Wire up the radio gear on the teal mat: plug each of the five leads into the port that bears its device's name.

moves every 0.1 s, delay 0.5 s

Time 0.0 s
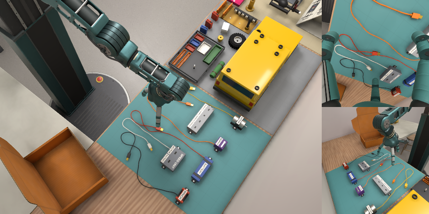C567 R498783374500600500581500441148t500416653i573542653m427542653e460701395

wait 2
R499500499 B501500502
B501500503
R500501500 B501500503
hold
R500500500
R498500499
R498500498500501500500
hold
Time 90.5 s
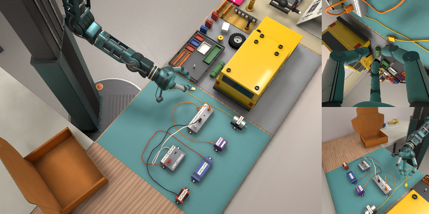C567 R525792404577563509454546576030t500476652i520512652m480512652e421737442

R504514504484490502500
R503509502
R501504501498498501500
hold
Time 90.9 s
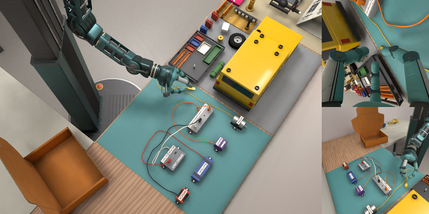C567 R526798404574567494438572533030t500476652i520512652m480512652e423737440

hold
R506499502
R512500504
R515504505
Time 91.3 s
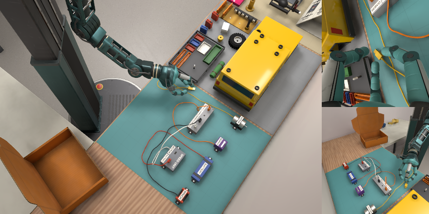C567 R527802405574566489434575510030t500476652i520512652m480512652e426738439

R513509505500499500500
R509513504
R504515502
R496510501
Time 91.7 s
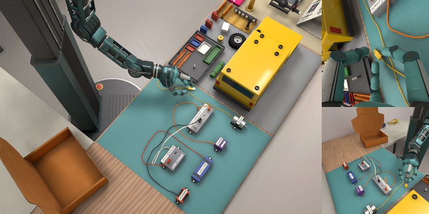C567 R529802406574567489434574510030t500476652i520512652m480512652e427738438

R489504500
R490501500
hold
R499500500
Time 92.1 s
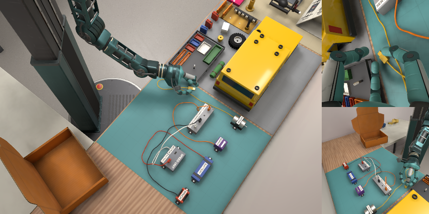C567 R533806408574567490434574509030t500476652i520512652m480512652e433738435

hold
Rt500503500i499499500m502499500
R500501500500499500500t500505500i497498500m504498500
R500502500500498500500t500505500
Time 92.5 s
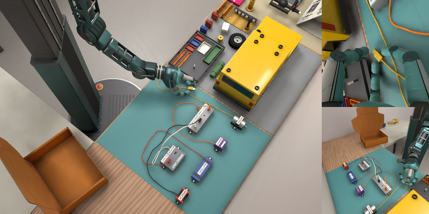C567 R530808408574567490434575509030t500476652i519511652m480512652e432738435

R500503500500498500500t500505500i497498500m504498500
R500503500t500505500i496498500m504498500
Rt500505500m504498500
Rt500505500i496498500m504498500
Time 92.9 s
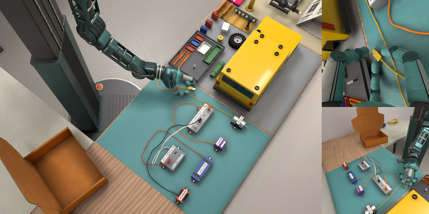C567 R530808408574567490434574509027t500478652i519511652m480511652e431738435

Rt500505500i501500500m499500500
Rt500505500
Rt500505500
Rt500505500
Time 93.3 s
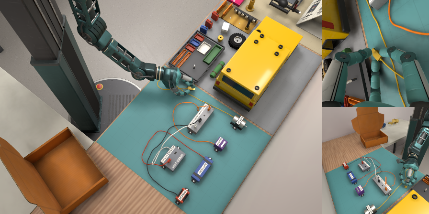C567 R530809408574567491434575508018t500484653i516509652m484509652e432738435

Rt500505500
Rt500505500
Rt500502499i499500500m501500500
Rt500504498i495497498m505497498
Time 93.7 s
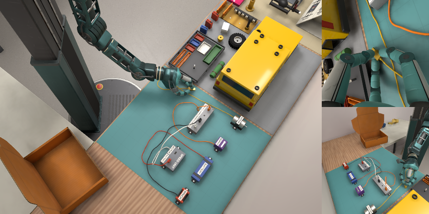C567 R530809408574567491434575508012t500491653i515509652m485509652e432738435

R500498500t500506496i491495496m510494496
R500494500t500507496i490494495m510494495
R500489500
R500485500
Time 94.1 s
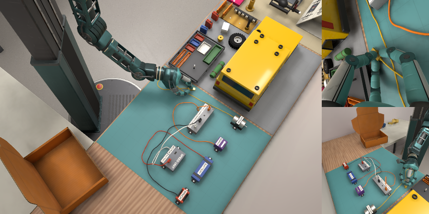C567 R530809408574567491434575508009t500497653i515509652m485509652e432738435

R500485500
R500487500
hold
R500497500
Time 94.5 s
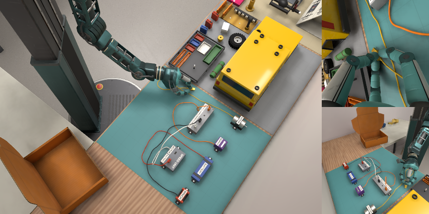C567 R530807408574567491434574508005t500499651i514508652m487508652e431738436

hold
hold
R499491496502503498500
R498482492506506497500
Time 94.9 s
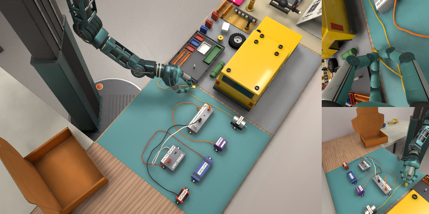C567 R530802408574567491434574508005t500499651i514508652m487508652e428738437

R496475484515513497500
R494473478524519497500
R492474473530523496500
R492476471532525495500
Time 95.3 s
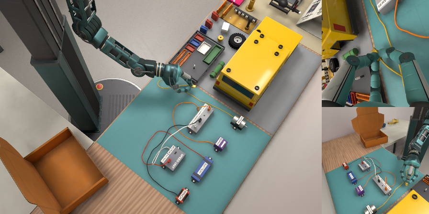C567 R530800407574566491434575509005t500499651i514508652m487508652e427738438

R492479469532525494500
R492482469531525493500
R491485468530525492500
R491486468530525492500
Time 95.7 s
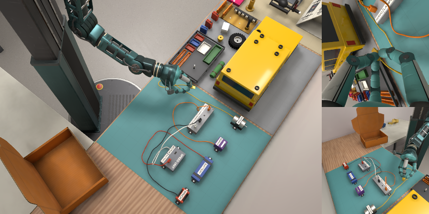C567 R528790399575565493444569545005t500499651i514508652m487508652e423737441

R491489467530526491500
R491490467529526490500
R491494468529526489500
R491495469529527489500
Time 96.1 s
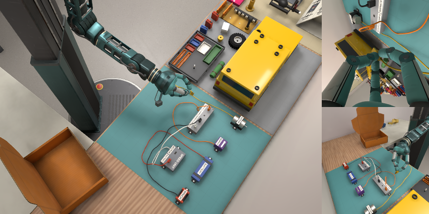C567 R525783387579561495473543586005t500499651i514508652m487508652e423737443

R492498469529527489500
R492500470529526490500
R492503470528526490500
R492505471528527490500
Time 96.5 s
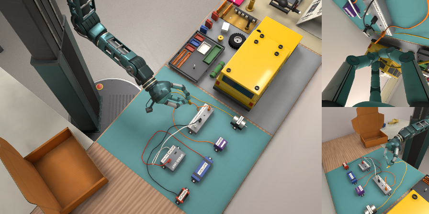C567 R522779374585552489511503599005t500499651i514508652m487508652e427737442

R492508471528528491500
R493509470528528492500
R493511471528529493500
R493513471528529494500
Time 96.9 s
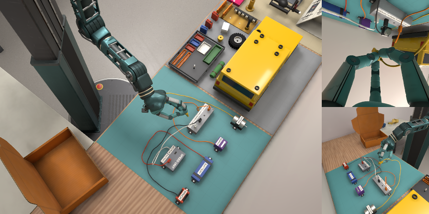C567 R518778361586545477542461582005t500499651i514508652m487508652e432738438

R493516472528529496500
R494518473528529499500
R495520475528527502500
R496521478527525505500
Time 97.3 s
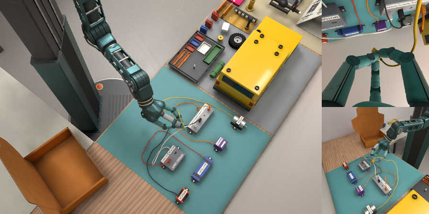C567 R515782349580547462560430538005t500499651i514508652m487508652e439738430

R497521484523518506500
R498519490517511507500
R499512496509504504500
R500503499503501502500
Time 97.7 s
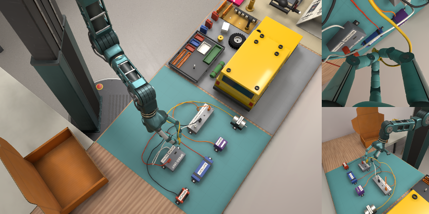C567 R512790338564562454562424483005t500499651i514508652m487508652e449736416

hold
R500499501
hold
hold
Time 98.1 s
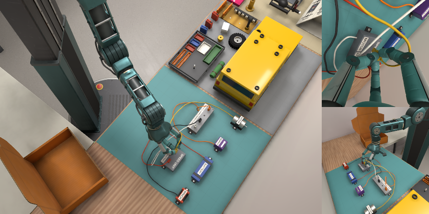C567 R511798333550577461562436454005t500499651i514508652m487508652e457730402

R500503500
R500506501501499500500
R500506501
R500505500
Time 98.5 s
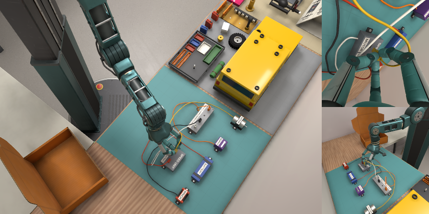C567 R511797333550577461562437454005t500499651i514508652m487508652e457730402

R500504500
R500504500
R500504500
R500504500
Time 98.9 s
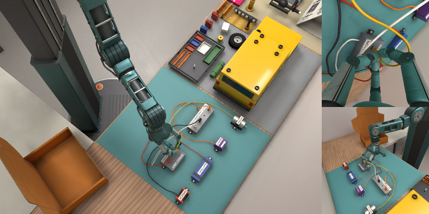C567 R511799334550578462563437454005t500499651i514508652m487508652e457730401

hold
hold
R501505500t500506496i488493494m511493494
R501507500t500512493i481489489m519489489
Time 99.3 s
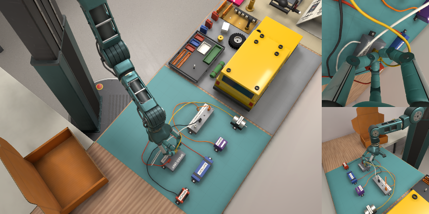C567 R511801333550578462563437454004t500500651i514508652m487508652e458729401

R501508500t500514490i477487485m523487485
R500509500t500514491
R501510500
R501511500
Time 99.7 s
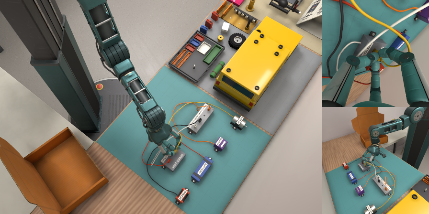C567 R511801333550577462562437454004t500500650i514508651m487508652e458729401

R501513500
R501514500
R502515500
R502515499
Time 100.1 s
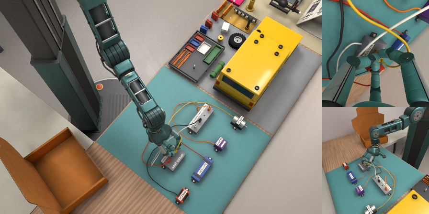C567 R511802333551577461562436454005t500502649i513508651m487507651e458729400

hold
R502513500
hold
hold
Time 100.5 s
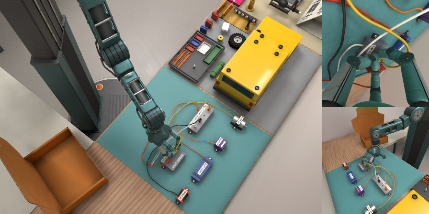C567 R511804333551577461562436455005t500503649i513508651m487507651e458729400

R501509501
R501505501
R500502501
R500500502
R500499502
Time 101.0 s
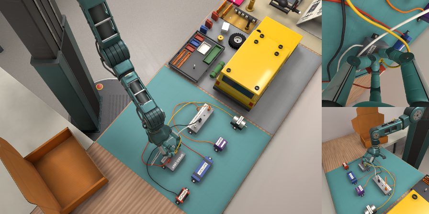C567 R511804333551576461562436455005t500503649i513508651m487507651e458729399

R500499502
R500499501
hold
hold
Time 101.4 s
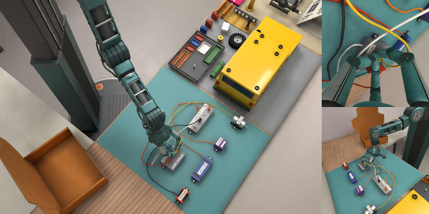C567 R511803333550577462562437454005t500502649i513508651m487507651e458729400

R500500501t500509493i480489488m520488487
R500501501t500496499i490495495m510494494
R499500502t500483502i502501500m498501500
R499498502t500478503i507504501m493504501
R498495503t500480503i507504501m493504500
R496492504499500500500t500486502i506504501m494503500
R490491508496501498500t500489503i502501501m498501501
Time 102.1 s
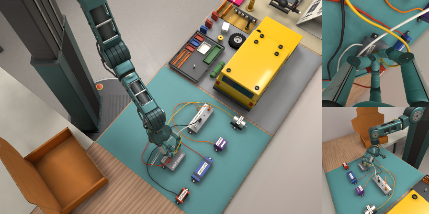C567 R511803333550578462563437454004t500501649i513508651m487508651e458729400

R484487512492502495500t500492502
R481478515487502492500t500499501m501499500
R481468515484502490500t500499500i503502500m498501500
R485460512483502489500t500494500i508505500m492504500
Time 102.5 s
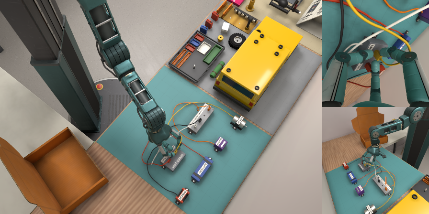C567 R510802334550578462563437454025t500482651i519511652m481511652e457730402

R490456508484501490500t500488500i512507500m488507500
R496456504485500491500t500484500i515509500m485509500
R499458501487500492500t500483500i516509500m484509500
R501466499490500494500t500483499i516509499m484509499
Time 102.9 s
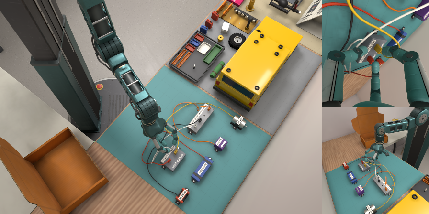C567 R504795339555568452557427461032t500474653i520512653m480512653e446737418

R501474498493500496500t500483499i516509499m484509499
R501486499496500497500t500483500i516509500m484509500
Rt500483500i516509500m484510500
R500500500t500484500i516509500m484509500
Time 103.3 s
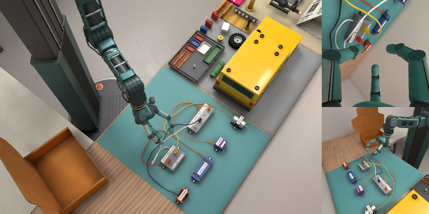C567 R501777341562549438546414478063t500459653i534520653m466520653e438738430

Rt500485500i516509500m484509500
Rt500488500i512507500m488507500
Rt500492500
Rt500495500
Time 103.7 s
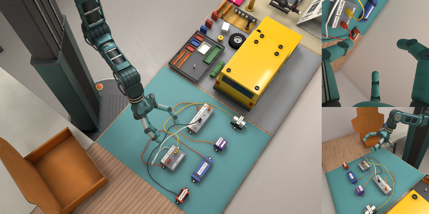C567 R501767341564540435541410485107t500437653i554531653m447531653e437738432

Rt500498500
hold
hold
hold
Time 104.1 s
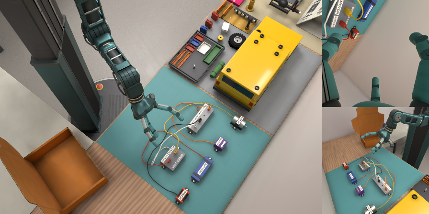C567 R501767341564540435541410485148t500418653i572542653m428542653e437738432

hold
hold
hold
hold
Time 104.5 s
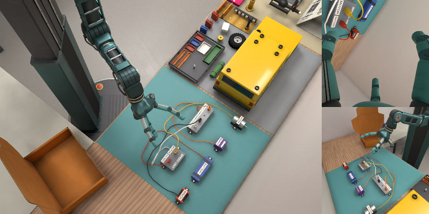C567 R501767341564540435541410485148t500415653i573542653m427542653e437738432

hold
hold
hold
hold
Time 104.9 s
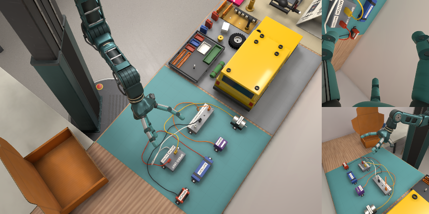C567 R501767341564540435541410485148t500415653i573542653m427542653e437738432

hold
hold
